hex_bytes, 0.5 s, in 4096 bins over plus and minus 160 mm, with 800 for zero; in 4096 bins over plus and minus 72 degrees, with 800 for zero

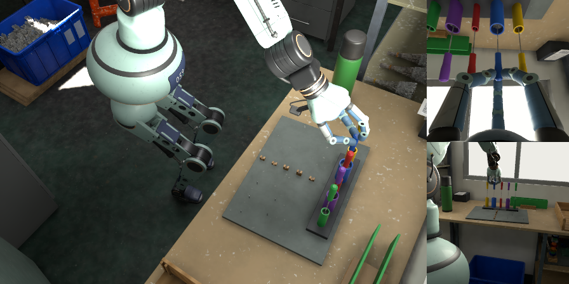R 267 706 519, 61 72 -32, 72 -35 59, 10, tips 0 -12 145, 11 8 146, -11 7 146. Base. Camera 905, -6 80 59, 100 8 0

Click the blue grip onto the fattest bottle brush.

82B7E08367FF805803E987F37F98067F681C80981D7F57D9800800800
